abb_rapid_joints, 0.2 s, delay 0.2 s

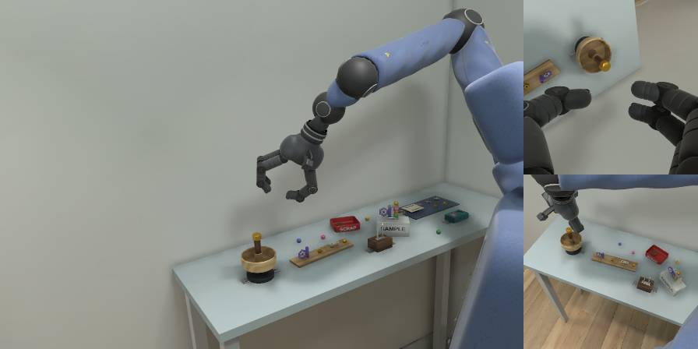R joints 145 31 -106 127 -64 12 147, 641 -6 1107, 51 20 -83, 57 65 51, 45, tips 0 -34 158, 15 33 160, -15 34 160. Torso joints 458. Camera -81 794 1505, 66 -68 -30, -73 -67 -8
MoveAbsJ [144.7,30.6,-105.9,127.1,-63.6,12.0,146.6], vmax, fine, tool0;
g_MoveTo 45.2;
Set_thumb [0.0,-34.5,158.4];
Set_index [15.2,33.0,160.0];
Set_middle [-15.2,33.5,159.9];
Set_torso [457.9];

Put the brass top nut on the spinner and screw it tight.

MoveAbsJ [145.3,31.7,-105.6,128.5,-62.9,10.4,145.8], vmax, fine, tool0;
g_MoveTo 45.1;
Set_thumb [0.0,-34.4,158.4];
Set_index [15.2,33.4,159.4];
Set_middle [-15.2,33.2,159.8];
